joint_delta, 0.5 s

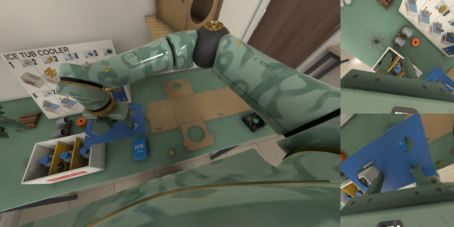R joints 98 -5 -94 94 -125 104 84, 369 105 141, 2 0 -100, -30 -96 -1, 73. L joints 105 86 -89 133 -136 108 36, 399 387 212, 27 12 -95, 41 -91 0, 34. Torso joints 298. Base. Camera 147 -20 518, 50 -14 -85, -28 -96 0

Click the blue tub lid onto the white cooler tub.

R501500500501500500501490 L500501500501500500500500 B470591500
